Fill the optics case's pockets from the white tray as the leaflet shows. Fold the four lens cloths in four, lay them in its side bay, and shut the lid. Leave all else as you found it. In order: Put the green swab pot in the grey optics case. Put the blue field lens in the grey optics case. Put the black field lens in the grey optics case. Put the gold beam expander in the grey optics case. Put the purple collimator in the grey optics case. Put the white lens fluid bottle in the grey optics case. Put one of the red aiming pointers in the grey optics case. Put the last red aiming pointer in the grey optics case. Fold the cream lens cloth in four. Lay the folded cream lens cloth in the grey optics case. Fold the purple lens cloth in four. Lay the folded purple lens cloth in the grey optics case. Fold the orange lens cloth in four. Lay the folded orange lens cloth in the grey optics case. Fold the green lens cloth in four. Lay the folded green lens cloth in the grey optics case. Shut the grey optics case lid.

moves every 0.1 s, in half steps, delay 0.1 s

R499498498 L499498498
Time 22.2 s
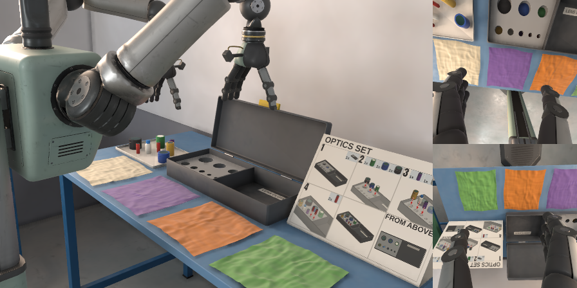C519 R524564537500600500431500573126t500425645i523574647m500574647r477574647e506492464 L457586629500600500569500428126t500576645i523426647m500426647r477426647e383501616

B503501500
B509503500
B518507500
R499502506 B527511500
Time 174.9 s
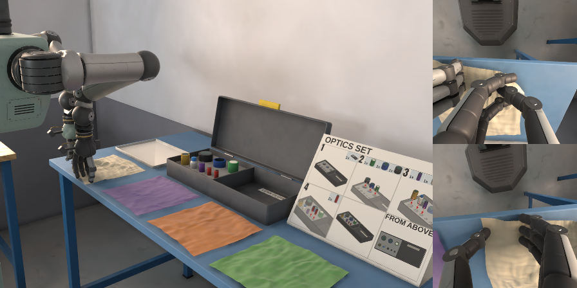C519 R383662641500600500437500578050t500465645i523533647m500533646r477532646e442555617 L363655668501600499438501578000t500495640i523511640m500485651r477511639e327548721

Rr500502501 Li500501500
Rt500502500i500498500m500498500r500499500 Li500501500m500531487
Rt500505499r500498500 Lt500482488
Rt500511498i500495499m500495499r500495499 Li500501500
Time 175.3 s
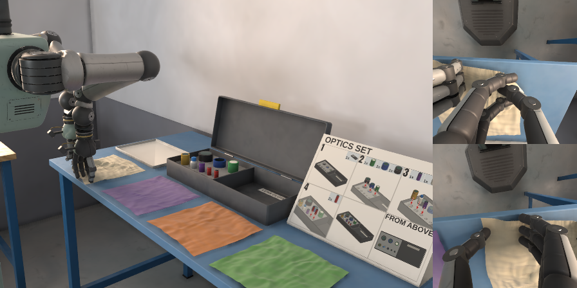C519 R383662641500600500437500578049t500465645i523532647m500532646r477532646e442555617 L363655668500600499438501578000t500495641i523511640m500484651r477513639e327548721

R500506497t500516497i500492499m500492499r500492499 Lt500482487
Rt500515497i500492499m500492499r500491499 Lm500532486
R500504497t500511498i500492499m500492500r500492500
Rt500505499
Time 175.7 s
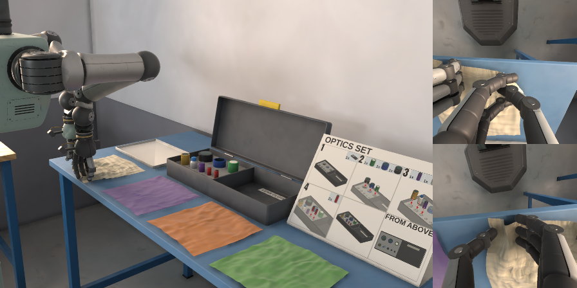C519 R383663641500600501437499578025t500481642i523524645m500524645r477523645e442556617 L363655668500600499438501578000t500495642i523512640m500484652r477513639e327548721

Rt500501501i500497500
Rt500497502i500500501m500501501r500500501
Rt500492502i500504501m500504501r500504501
Rt500491502i500505501m500505501r500505501
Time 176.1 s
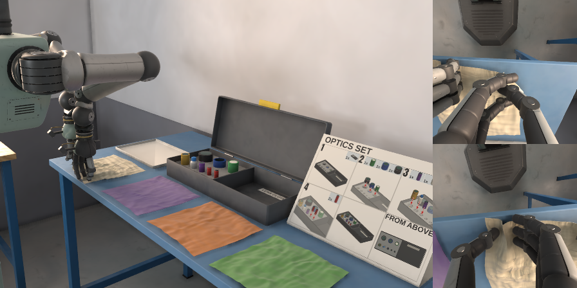C519 R383663641500600501437499578023t500481643i523522646m500521645r477521645e442556617 L363655668501600499438501578000t500495642i523512640m500484652r477513639e327548721

Ri500505501m500505502r500505502
Rt500493502i500505501m500505502r500505502
R499504498t500498502i500500501m500501502r500502502
Rt500502500i500499500m500501501r500500501
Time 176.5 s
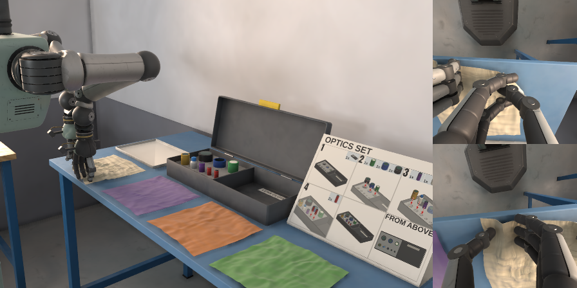C519 R383662641500600501437499578032t500474644i523526646m500524646r477524646e442555617 L363655668500600499438501578000t500494642i523512640m500483652r477513639e327548721

Rt500507499i500496499m500498500r500498500
Rt500510497i500494499m500497499r500496499
Rt500511497i500494499m500495499r500495499
Rt500511497i500493499m500494499r500494499
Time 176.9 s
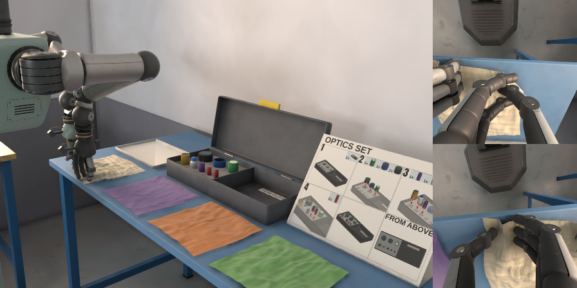C519 R383662641500600501437499578021t500482643i523521646m500521645r477520645e442556617 L363655668500600499438501578000t500495642i523512640m500484652r477513639e327548721

hold
Rt500507498i500495499m500495500r500495500
R500502497t500505499i500496499m500496500r500496500
Rt500505499i500495499m500496500r500496500
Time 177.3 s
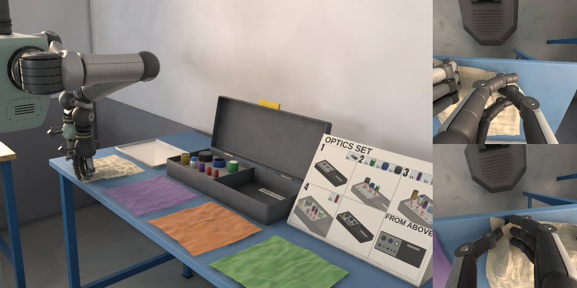C519 R383663641500600501437499578007t500490641i523515645m500515644r477515645e442556617 L363655668500600499438501578000t500495642i523512640m500484652r477513639e327548721

Rm500497500r500497500
Rt500502500i500497500
R499502496t500502500i500498500m500498500r500497500
Rt500502500i500498500m500497500
Rt500505499i500497500m500496500r500496500
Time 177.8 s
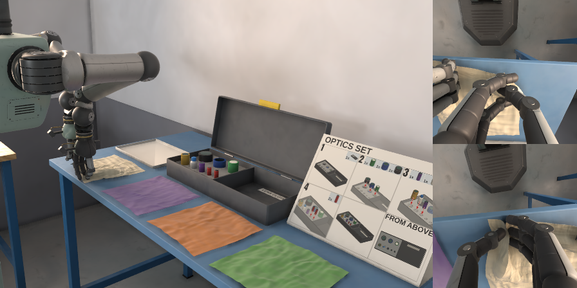C519 R383663641500600501437499578002t500493641i523511644m500512644r477511644e442556617 L363655668500600499438501578000t500494642i523512640m500483652r477513639e327548721

Rt500506498i500496500m500495500
R500502497r500497499
Rt500507497i500497499m500494499r500497499
Rr500497499
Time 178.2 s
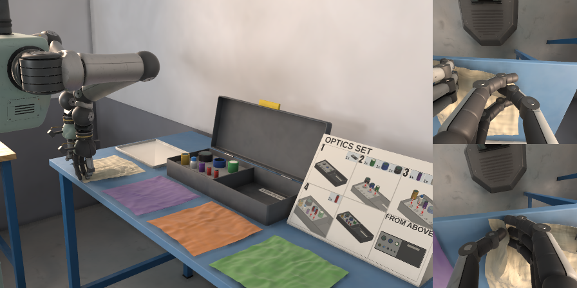C519 R383663641500600500437499578000t500494641i523508644m500512645r477508644e442556617 L363655668500600499438501578000t500495642i523512640m500484652r477513639e327548721

R499504498m500493499
Ri500499500
hold
Rt500507497i500499500r500498500
Ri500499500m500493498
R499504496t500508497i500499500
